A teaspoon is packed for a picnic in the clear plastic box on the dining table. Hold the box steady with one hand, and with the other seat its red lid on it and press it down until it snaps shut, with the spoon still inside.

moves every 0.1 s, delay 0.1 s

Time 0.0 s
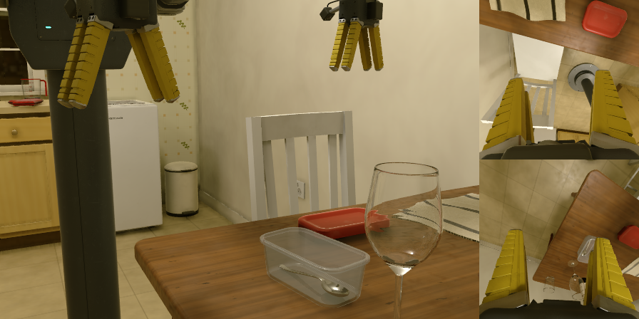C511 R461512406500600500570500571110e378449429 L567502516500600500430500429110e490451478

hold
R500501500500498500500
R501502501501495501500
R503504503502490503500
R504506504503485505500
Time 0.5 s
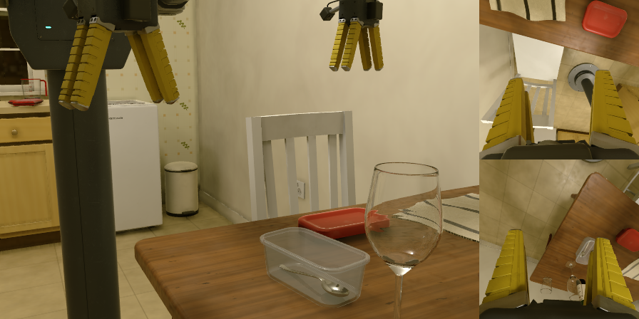C511 R461513407499600501566500575110e379450430 L567502516500600500430500429110e490451478

R505508505504480506500
R505509505504476507500
R505510505503474507500 L500501498500502500500
R505509505502473507500 L499504496500506500500
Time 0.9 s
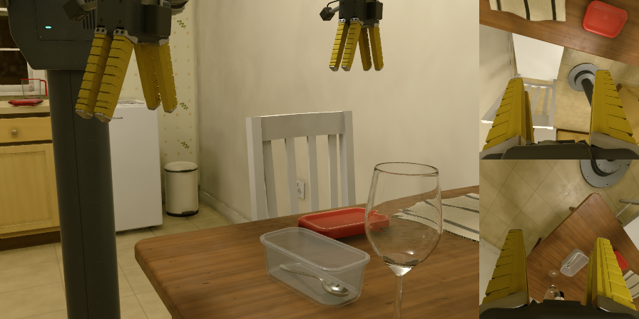C511 R463516409489599505539500592110e387453433 L567502516500600500430500429110e490451478

R505509504501472508500 L497508492500512500500
R505510504500472508500 L496511487500518500500
R505511504500472508500 L496513483500523500500
R505511503499472508500 L495514482499526500500
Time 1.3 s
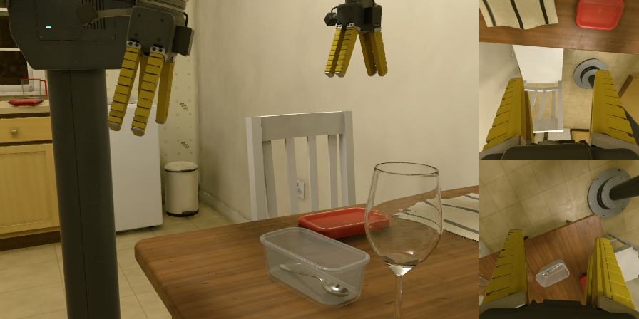C511 R465521411476597499498500600110e397457439 L566506511500600500416500445110e488452477

R506511504498473508500 L495515482499528500500
R506511504497473508500 L495515482499528500500
R507512504496473507500 L496515481499528499500
R508514504496474507500 L496516481499528499500e491499497
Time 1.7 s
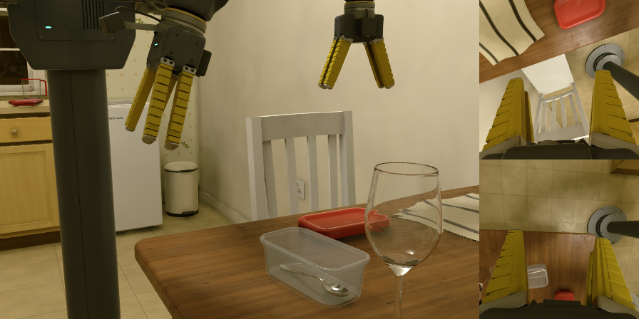C511 R468525412468594485458500591110e404461444 L564513504500600499401499484110e483453475

R509515504495474506500 L495517480498528500500
R509515504494474506500 L494518479497527501500
R511517505493473506500 L493520478497527501500
R513517505492473506500 L493522476497527500500
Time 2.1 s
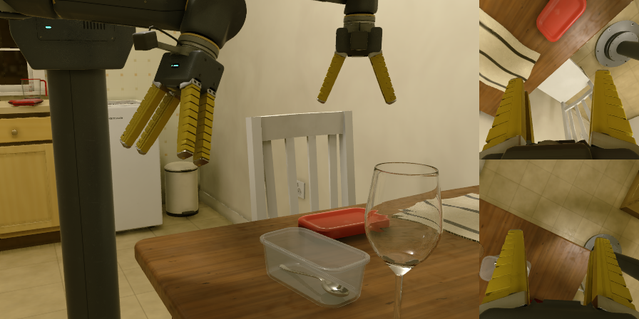C511 R472532414469588465426500567110e406467446 L561520495498600496404499526110e480453475

R514518507491474505500 L492524474498526500500
R515518508490474504500 L490527472498525501500
R516518509489474504500 L489531471498525501500
R516517509488474503500 L489533470499523500500
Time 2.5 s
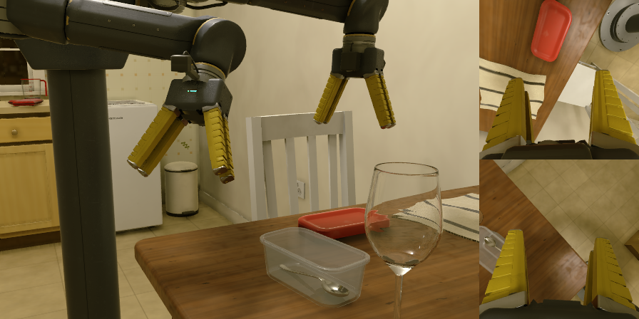C511 R478540417481580443405500533110e405474448 L557532483495600494421500562110e477457474

R517516510487475502500 L489535470500521500500
R517515511486475500500e496508500 L489538472499519500500e494520502
R519515513486475499500 L491539476499517500500
R518514513486475498500 L492536481499514500500
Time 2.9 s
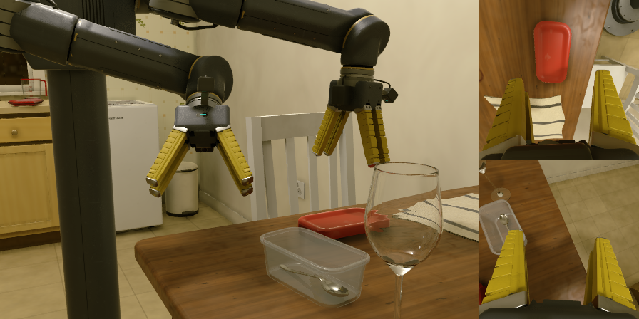C511 R486547422504566425400500495110e404480448 L553548471493600496444499583110e474466474

R519515513485475496500 L494530486499510500500
R521515512485475495500 L497521492500506499500
R522516511486475494500 L499511496500503499500
R523518509487475492500e494514502
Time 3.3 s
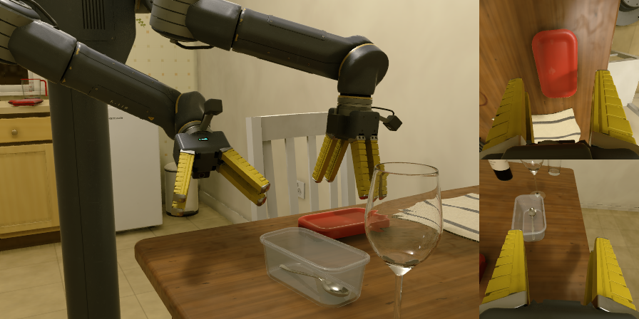C511 R495553427536547420409500459110e402483449 L550559465492600497456499590110e473474476

R523520506488476491500e489525504
R522520503490479492500e487530506
R518517501493483494500e490525507
R513513500496488496500e494517505
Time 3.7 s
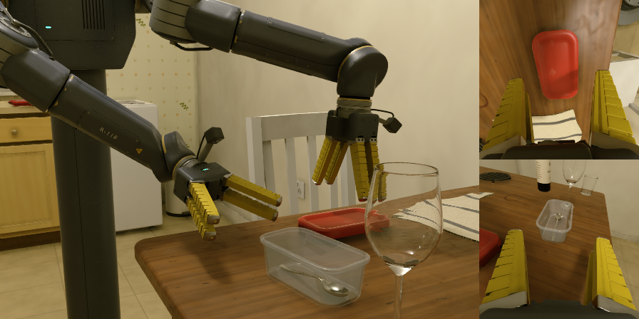C511 R504562430565529430427500432110e399493451 L550559465492600497457500590110e473475476

R507507499498494497500e497509503
R502502498e499503501
Re499500499
hold
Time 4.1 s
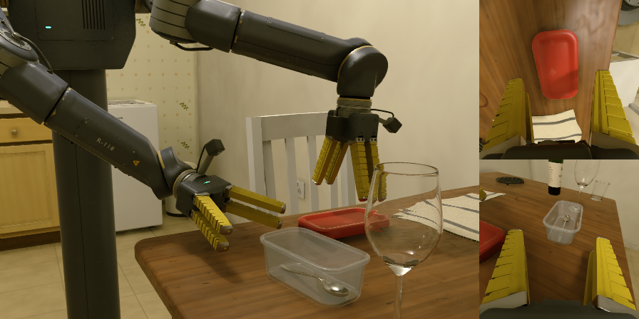C511 R507565430572525435433500426110e398498453 L550559465493600497457500590110e473475476

hold
R502501498500500500500 L500503500
R504504496 L500508499500501500500
R508507492 L499516499
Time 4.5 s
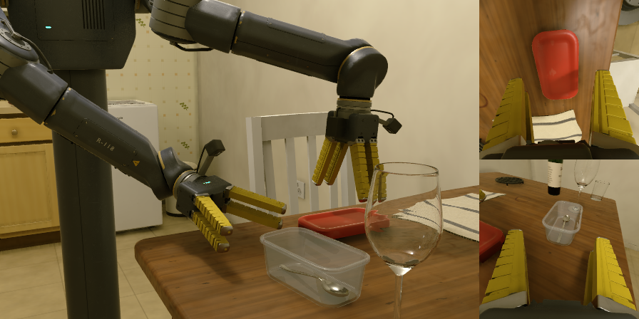C511 R507565429572525435433500426110e398498453 L550560465492600497457500590110e473475476

R512510488e506512512 L498522499
R514512486500499500500e507514515 L498525499
R514511485e510512516 L499523499
R514508487e510511516 L499518499
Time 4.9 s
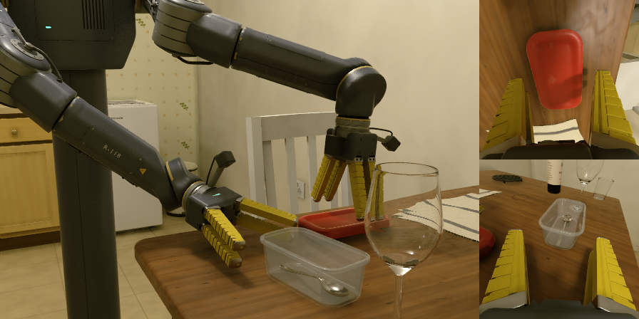C511 R513569423572525436433500425110e401502458 L550570465492600497457499590110e474481478

R511505489e509508514 L499511500
R508503492e508504511 L499505500
R506501495 L500502500
R503501498
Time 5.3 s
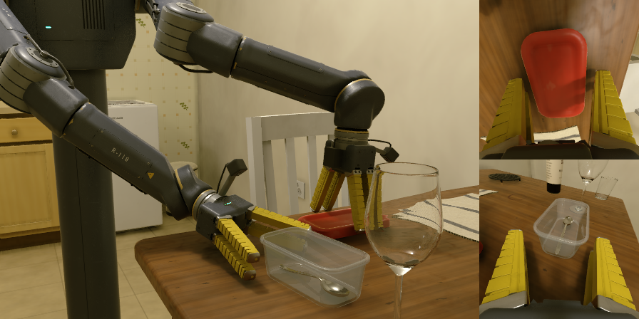C511 R517571419572525436434500425110e405505464 L549574464492600497457500590110e474484479

hold
hold
R500500500500500500460 L500500500500501500476
R500500500500500500460
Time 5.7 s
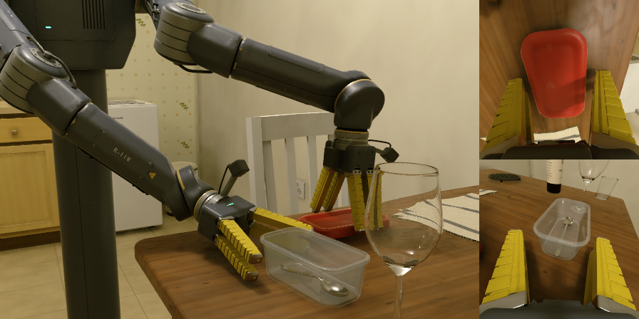C511 R518572419572525436434500425110e406505465 L549574464492600497457500590110e474484479

R500500500500500500460
hold
R500500500500500500460
hold
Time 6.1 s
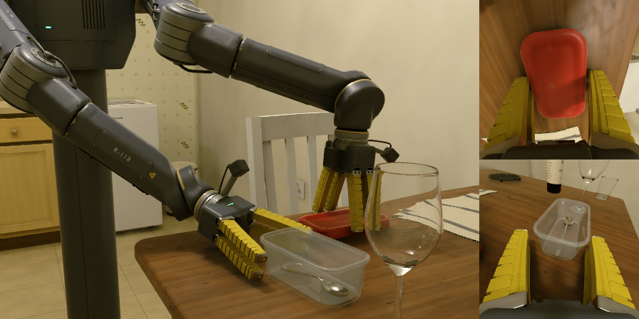C511 R518572419572525436434500425092e406505465 L549574464492600497458500591094e474484479

hold
hold
hold
L500499500500500500490
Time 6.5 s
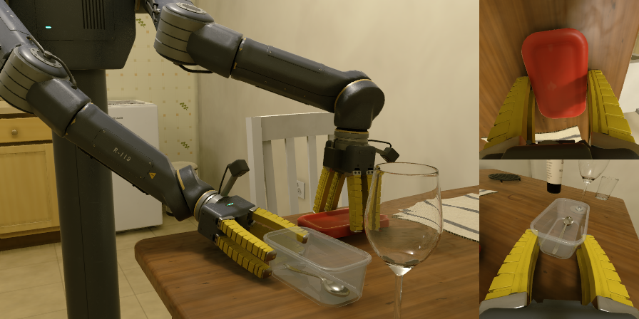C511 R518571419572525436434500425070e406505465 L549574464492600497458500591093e474484479

R500500500500500500497
R501500502 L500495500
R503500505500499500500 L500490500
R504500510500497500500 L500482499
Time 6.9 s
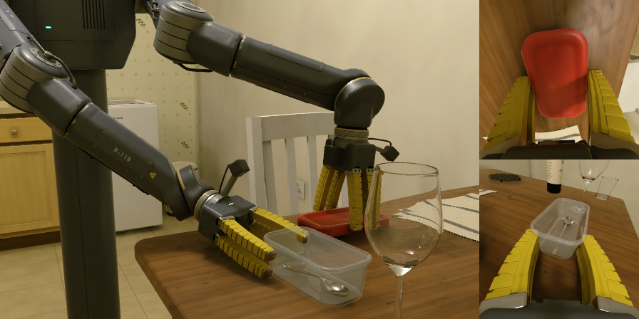C511 R518571419572525436434500425070e406505465 L549572464493600497458500591093e474484479

R505500512500496500500e497502499 L500479499
R504500510500497500500e496504500 L500482500
R503500507500498500500e497504501 L500488500
Re498502500 L500494501
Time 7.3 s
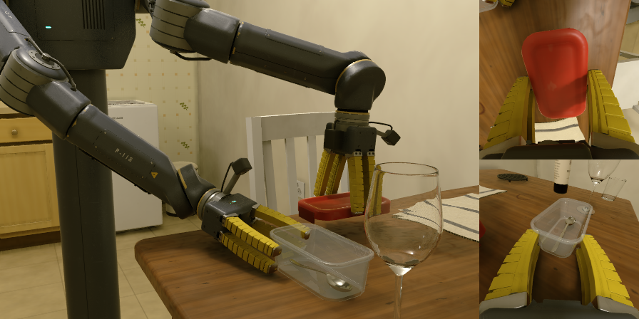C511 R520572424575525439437500422068e406506465 L549565464493600497458500591093e473479477

hold
hold
R500500500500500500509 L500500499500499500500
L499498498500497500500
R500500500500500500517 L499495496500494500500
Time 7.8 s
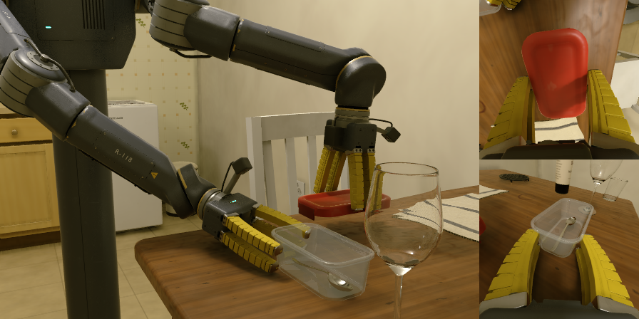C511 R520572424576525439438500422068e405507465 L549564464492600497458500591093e473478477

L498490492500488500500
R500500500500500500515 L497486488500482500500
L496484483500478500500
L494483479500475500500e491491496
